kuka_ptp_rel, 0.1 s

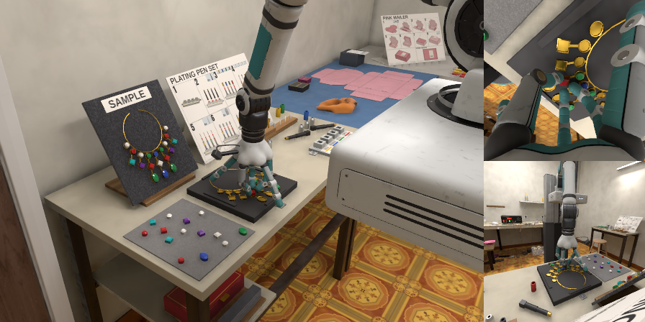R joints 20 69 86 0 25 66, 579 -187 786, 0 0 -100, 8 -100 0, 16, tips 0 -16 147, 109 -36 133, 9 12 146, -10 13 146, -105 -35 135. Torso joints 832. Base. Camera -3 551 1371, 57 -68 -47, -77 -64 0

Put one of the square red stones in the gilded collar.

PTP_REL {A1 0.00, A2 -0.09, A3 0.11, A4 0.00, A5 -0.02, A6 0.00}
GRIP(20.6)
SET_thumb({thumb_x 0.0, thumb_y -1.9, thumb_z -0.1})
SET_index({index_x 2.0, index_y 0.1, index_z -1.2})
SET_middle({middle_x 2.1, middle_y 1.9, middle_z 0.0})
SET_ring({ring_x -1.0, ring_y 1.6, ring_z -0.1})
SET_little({little_x -2.4, little_y -1.0, little_z -1.3})
